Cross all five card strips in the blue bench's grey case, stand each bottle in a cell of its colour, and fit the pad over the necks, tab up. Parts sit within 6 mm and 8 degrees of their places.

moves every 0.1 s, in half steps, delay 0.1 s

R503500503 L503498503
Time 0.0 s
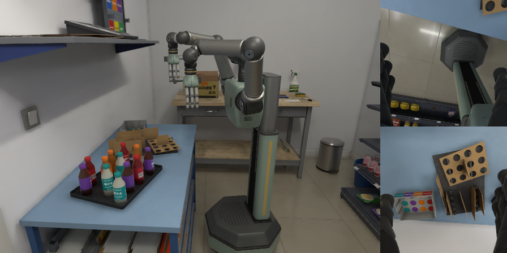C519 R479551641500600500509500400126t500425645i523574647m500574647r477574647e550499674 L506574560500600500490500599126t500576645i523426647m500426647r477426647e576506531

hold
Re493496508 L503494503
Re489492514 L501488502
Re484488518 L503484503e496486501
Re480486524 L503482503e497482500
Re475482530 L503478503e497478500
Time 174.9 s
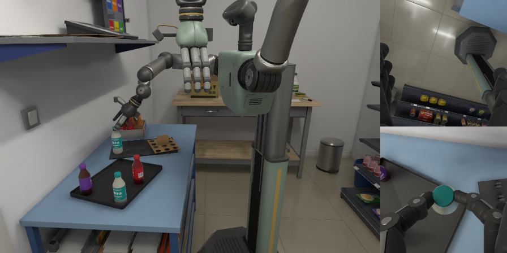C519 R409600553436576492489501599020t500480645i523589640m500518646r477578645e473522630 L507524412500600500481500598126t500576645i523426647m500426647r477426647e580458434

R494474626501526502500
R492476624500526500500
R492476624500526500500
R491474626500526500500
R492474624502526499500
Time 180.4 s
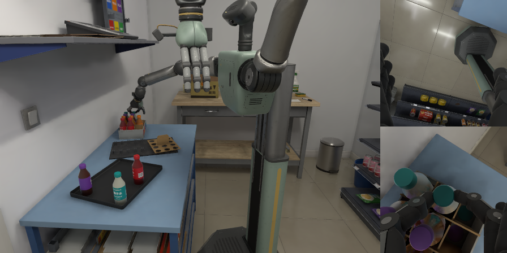C519 R396623701462576553581500558022t500480645i523589640m500519646r477578645e493537659 L507524413500600500481500598126t500576645i523426647m500426647r477426647e580458434

Rt500499500
Rt500499500m500500499
R502494499t500497500m500502500
R502474499t500493500i500505497m500507500r500508496e496482498
R503452497t500489499i500506496m500511500r500515491e501474502
R504444486t500489500i500511491m500511500r500519488
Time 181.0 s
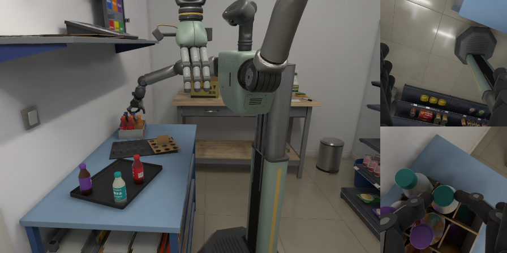C519 R396620701462576553581500558031t500475645i523590640m500524646r477581644e493534660 L507524413500600500481500598126t500576645i523426647m500426647r477426647e580458434

R509450472500498500500i500509493m500507500r500515490
R511466450500490500500t500496500i500509493r500512492
R515484426500482500500
R518496401500476500500r500504497
R521498383500474500500i500502498r500502498
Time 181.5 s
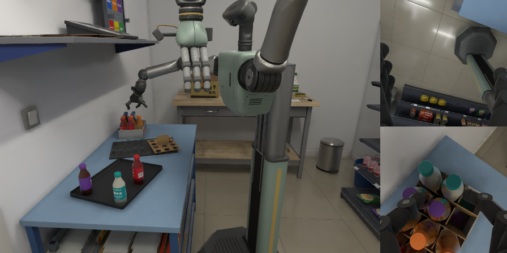C519 R398611687457576549575500566048t500466645i523601631m500532646r477601630e500530666 L507524413500600500481500598126t500576645i523426647m500426647r477426647e580458434

R522496374500472500500
R522498372500472500500
R521498370500472500500i500503497r500503497
R521498373500472500500e483490488
R522498374500472500500r500504496
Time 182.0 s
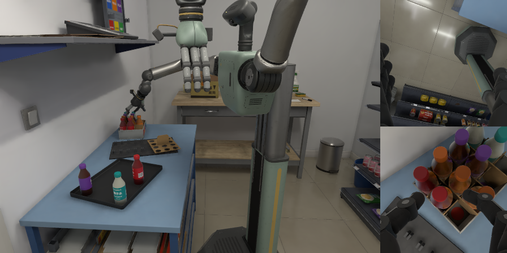C519 R404611652445576536555500583049t500466645i523600631m500532646r477600632e500529666 L507524412500600500481500598126t500576645i523426647m500426647r477426647e580458434

R522498372500472500500
R523500373499472498500
R522498374499474498500
R522498374500474500500
R521500373500472500500e458496454
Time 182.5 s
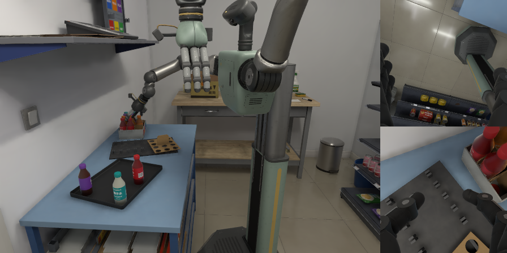C519 R410611616438576521532500595049t500466645i523600631m500532646r477600632e491529658 L507524412500600500481500598126t500576645i523426647m500426647r477426647e580458434

R520498376500472500500e455496451
R520498376500472500500e456496446
R522500372499472498500e454500440
R521498373497472500500e455500438
R522498374498472501500
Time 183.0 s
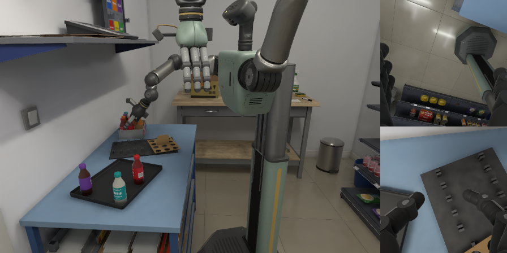C519 R415612580435576504506500600049t500466645i523600631m500532646r477600632e479528643 L507524412500600500481500598126t500576645i523426647m500426647r477426647e580458434

R522498374500472500500
R522498372500472500500
R521498373500472500500
R519498374500472500500
R522498377499472498500e477500424
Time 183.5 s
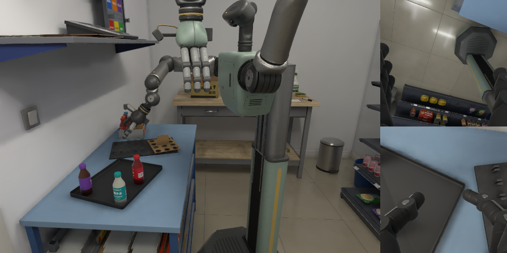C519 R420611544436576487479500598049t500466645i523600631m500532646r477600632e470529622 L507525412500600500481500598126t500576645i523426647m500426647r477426647e579458434

R522498374497472500500
R520498376498472501500
R522500377500472500500
R520498378500474500500
R521498373497472500500
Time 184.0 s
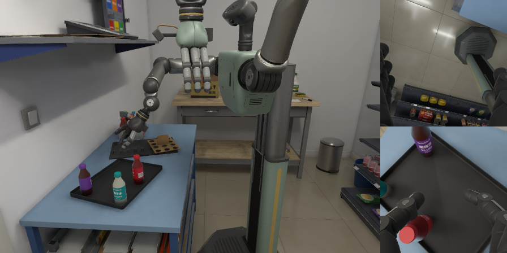C519 R426612509442576471454500589049t500466645i523600631m500532646r477600632e466530598 L507525412500600500481500598126t500576645i523426647m500426647r477426647e580458434

R520498378497472500500
R520498391498472501500
R517498409500474500500
R512502423500484500500
R511506434
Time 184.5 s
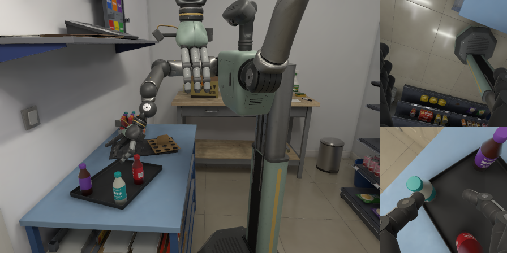C519 R431612478451576457434500575049t500466645i523600631m500532646r477600632e468532578 L507525412500600500481500598126t500576645i523426647m500426647r477426647e580458434

R511508453
R508506468
R504502486
hold
hold
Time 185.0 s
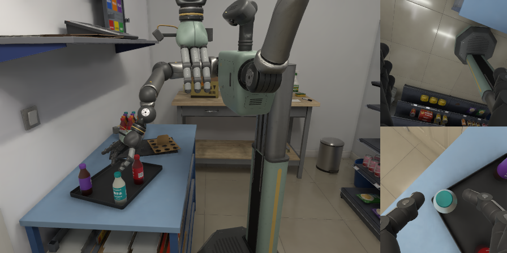C519 R432614467452576457433500575049t500466645i523600631m500532646r477600632e470534570 L507525412500600500481500598126t500576645i523426647m500426647r477426647e580458434

hold
hold
hold
R501498504
R502500506
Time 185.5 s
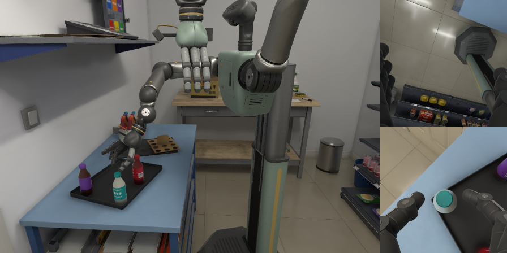C519 R432614467451576457433500575049t500466645i523600631m500532646r477600632e470534570 L507525412500600500481500598126t500576645i523426647m500426647r477426647e580458434

R502500506
hold
hold
hold
R503512503499498498500t500503500i500502498m500497500r500503497
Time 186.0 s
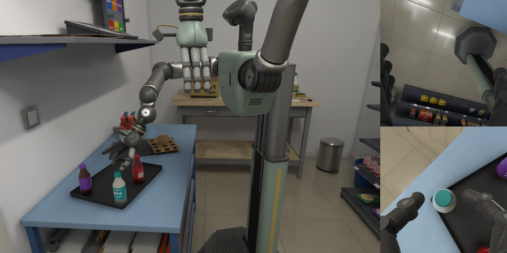C519 R432614468451576457433500575049t500466645i523600631m500532646r477600632e470534571 L507525412500600500481500598126t500576645i523426647m500426647r477426647e580458434

R503526500t500505500m500495500
R501534502
R501532502t500505500m500496500r500503497
R503526503t500505500m500496500
R503512503t500505500m500496500
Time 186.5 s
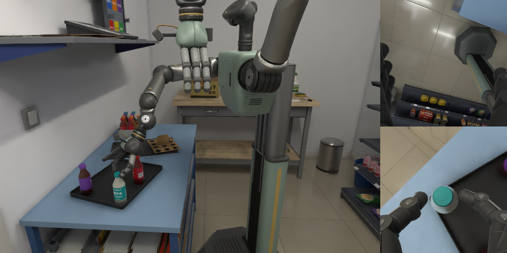C519 R432622468452576456433501574038t500471645i523600632m500527646r477599632e471539570 L507525412500600500481500598126t500576645i523426647m500426647r477426647e580458434

R503506503t500505500m500496500
Rt500505500m500496500
R503498503t500505500m500496500
Rt500505500m500496500
Rt500505500m500496500
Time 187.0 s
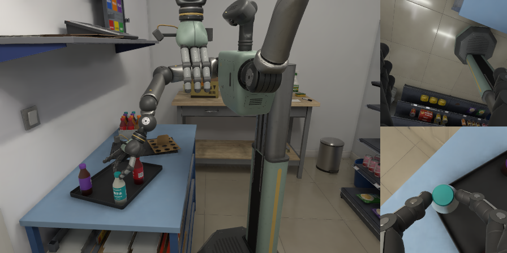C519 R432623468452576456433501574025t500478645i523600632m500521646r477599633e471539570 L507525412500600500481500598126t500576645i523426647m500426647r477426647e580458434

Rt500499500m500496500
Rt500501500m500499500
Rt500507498i500502498m500490497r500502498
Rt500514495i500499501m500482493r500499500
Rt500518493i500495504m500476489r500496503
Ri500493505r500495504
Rt500517493i500493505m500476489r500496503
Ri500493505m500476490r500497502
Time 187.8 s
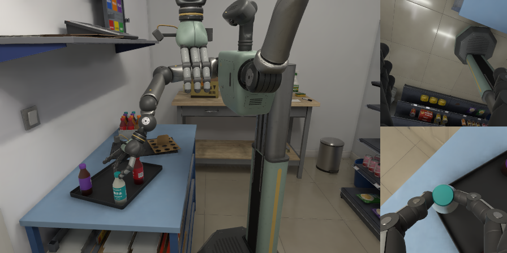C519 R432623468452576456433501574020t500480644i523594636m500518646r477592638e471539570 L507525412500600500481500598126t500576645i523426647m500426647r477426647e580458434

Ri500493504
Ri500493504
Rr500497502
Ri500495503
R503494503i500495503
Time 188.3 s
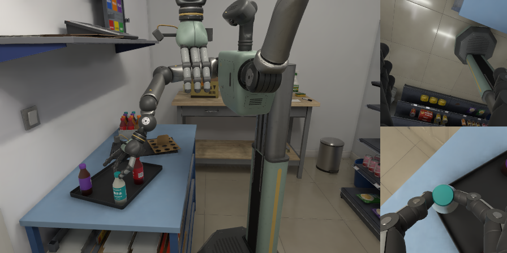C519 R432623468452576456433501574020t500480644i523585642m500518646r477589640e471539570 L507525412500600500481500598126t500576645i523426647m500426647r477426647e580458434

R503486503
R501466504
R502444509500502500500
R500420528500506500500
R500410554500510500500
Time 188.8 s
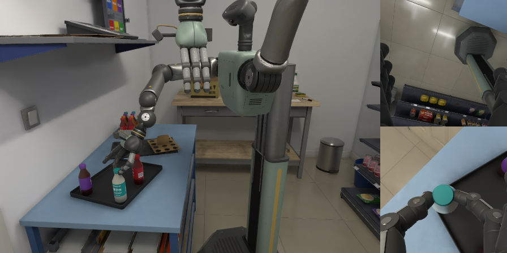C519 R432615469452576457434501575020t500480644i523580644m500518646r477587641e469533573 L507525412500600500481500598126t500576645i523426647m500426647r477426647e580458434

R496408581498514501500
R494416597500518500500t500511497m500488495
R492420602503520500500t500510497
R493434583503518500500t500495504i500522485m500508506r500516488
R498468542t500498503m500505505
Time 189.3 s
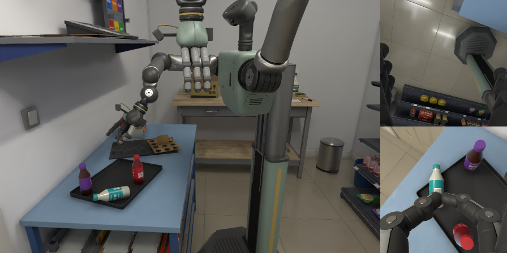C519 R430592492446576464446500584000t500491642i523581644m500504642r477587641e467519591 L507524412500600500481500598126t500576645i523426647m500426647r477426647e580458434

Rt500499503i500519486
Rt500502502m500499502
R501500502500500500500t500503501m500497501
Rt500505500m500496500
Rt500504498m500495498
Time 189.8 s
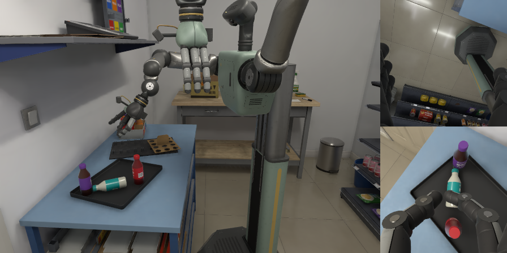C519 R430590494445576466447500585000t500490645i523600632m500507647r477602630e467519591 L507525412500600500481500598126t500576645i523426647m500426647r477426647e580458434

Rt500510496i500500499m500485493r500497502
Rt500514493i500496503m500480489r500494505
Rt500507498i500490507m500490496r500494505
Rt500502499i500494504m500496499r500494505
Ri500501500m500497499r500494505
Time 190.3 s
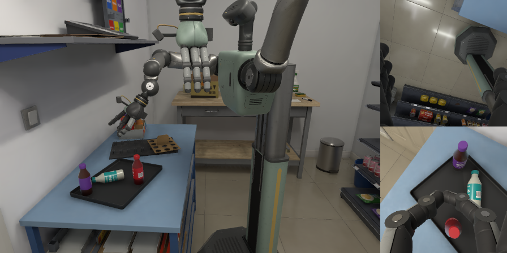C519 R430590494445576466447500585000t500492645i523590639m500505646r477597634e467519591 L507525412500600500481500598126t500576645i523426647m500426647r477426647e580458434

Ri500506496m500496498r500494504 L503498503
Ri500508494r500498502
Rr500501499
Ri500504497m500496498r500500499
Rr500501499
